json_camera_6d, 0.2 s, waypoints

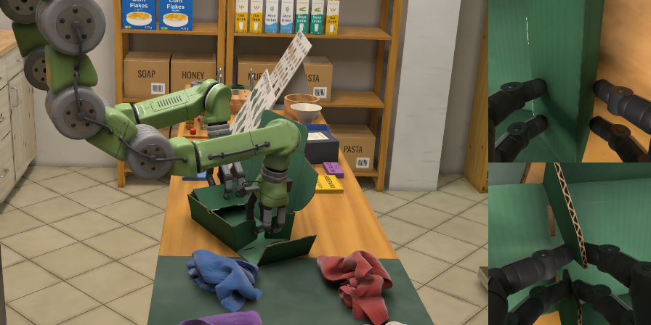R 42 159 1724, -16 85 50, -46 -52 72, 0, tips 18 -3 142, 18 11 144, -18 7 143, -18 -7 143. L -44 79 1896, 14 99 7, -51 1 86, 38, tips 19 27 146, 18 -27 146, -18 -27 147, -18 27 147. Base. Camera 1592, 3 -94 -33
{"right": {"position": [0.042, 0.159, 1.724], "rotation": [-0.874, 0.114, -0.472, -0.458, -0.517, 0.723], "gripper": 0.000, "thumb": [0.018, -0.003, 0.142], "index": [0.018, 0.011, 0.144], "middle": [-0.018, 0.007, 0.143], "ring": [-0.018, -0.007, 0.143]}, "left": {"position": [-0.044, 0.079, 1.896], "rotation": [-0.851, 0.153, -0.503, -0.508, 0.007, 0.861], "gripper": 0.038, "thumb": [0.019, 0.027, 0.146], "index": [0.018, -0.027, 0.146], "middle": [-0.018, -0.027, 0.147], "ring": [-0.018, 0.027, 0.147]}, "base": [0.000, 0.000, 0.000]}

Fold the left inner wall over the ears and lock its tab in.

{"right": {"position": [0.041, 0.161, 1.724], "rotation": [-0.874, 0.111, -0.473, -0.457, -0.519, 0.723], "gripper": 0.000, "thumb": [0.018, 0.001, 0.140], "index": [0.018, 0.000, 0.139], "middle": [-0.018, -0.007, 0.136], "ring": [-0.018, 0.006, 0.137]}, "left": {"position": [-0.044, 0.085, 1.899], "rotation": [-0.851, 0.155, -0.502, -0.510, -0.012, 0.860], "gripper": 0.036, "thumb": [0.019, 0.023, 0.146], "index": [0.018, -0.028, 0.146], "middle": [-0.018, -0.026, 0.147], "ring": [-0.018, 0.022, 0.147]}, "base": [0.000, 0.000, 0.000]}
